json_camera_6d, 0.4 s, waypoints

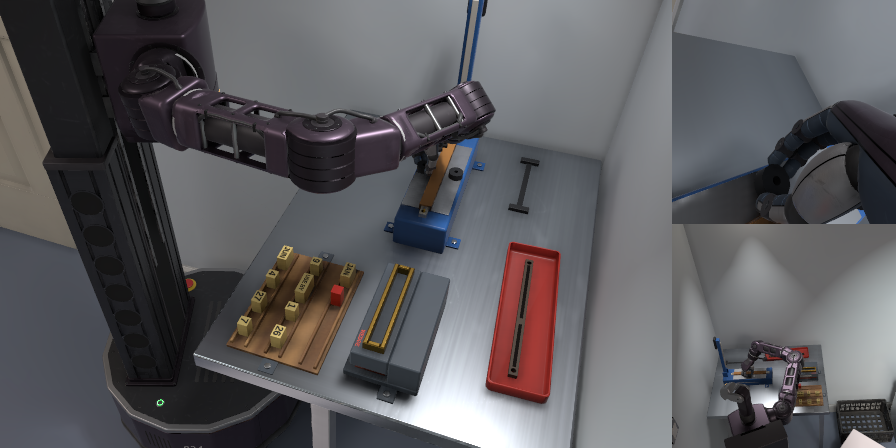R 159 -108 1133, 0 73 68, -28 -66 70, 20, tips 13 23 104, 20 56 105, 5 56 105, -8 34 55, -18 33 50. Base. Camera 778, 0 -73 -68
{"arm": {"position": [0.159, -0.108, 1.133], "rotation": [-0.961, 0.185, -0.204, -0.275, -0.656, 0.702], "gripper": 0.020, "thumb": [0.013, 0.023, 0.104], "index": [0.020, 0.056, 0.105], "middle": [0.005, 0.056, 0.105], "ring": [-0.008, 0.034, 0.055], "little": [-0.018, 0.033, 0.050]}, "base": [0.000, 0.000, 0.000]}

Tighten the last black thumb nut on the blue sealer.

{"arm": {"position": [0.160, -0.108, 1.133], "rotation": [-0.998, 0.049, -0.048, -0.069, -0.681, 0.729], "gripper": 0.004, "thumb": [0.015, 0.040, 0.099], "index": [0.018, 0.046, 0.102], "middle": [0.004, 0.048, 0.102], "ring": [-0.008, 0.034, 0.051], "little": [-0.017, 0.033, 0.047]}, "base": [0.000, 0.000, 0.000]}
